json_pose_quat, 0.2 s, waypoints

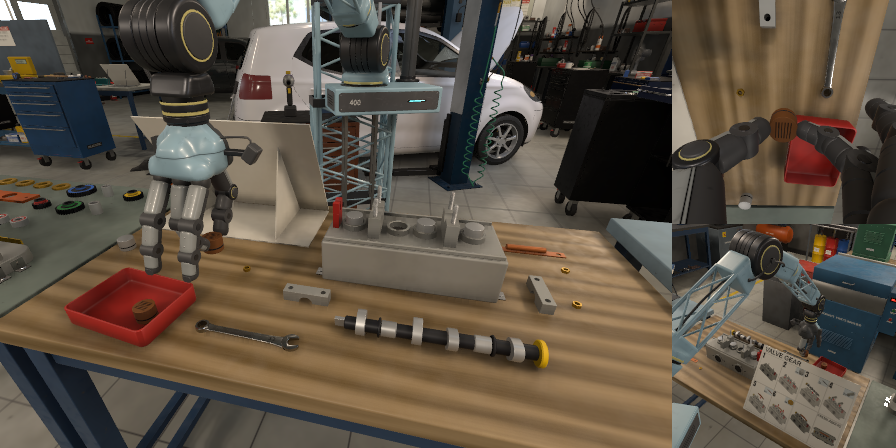R 728 -429 133, -1 -1 -100, 90 -43 -1, 26, tips 0 -27 175, 30 94 176, 0 23 177, -30 94 176. Base. Camera 1221 -312 394, -87 16 -47, 18 98 0
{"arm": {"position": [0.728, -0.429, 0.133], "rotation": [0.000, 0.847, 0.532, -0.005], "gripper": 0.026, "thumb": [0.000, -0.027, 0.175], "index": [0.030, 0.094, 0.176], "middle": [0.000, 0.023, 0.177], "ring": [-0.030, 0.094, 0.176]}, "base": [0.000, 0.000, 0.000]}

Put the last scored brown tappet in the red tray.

{"arm": {"position": [0.732, -0.490, 0.115], "rotation": [0.004, 0.850, 0.526, -0.002], "gripper": 0.011, "thumb": [0.000, -0.007, 0.167], "middle": [0.000, -0.006, 0.164]}}
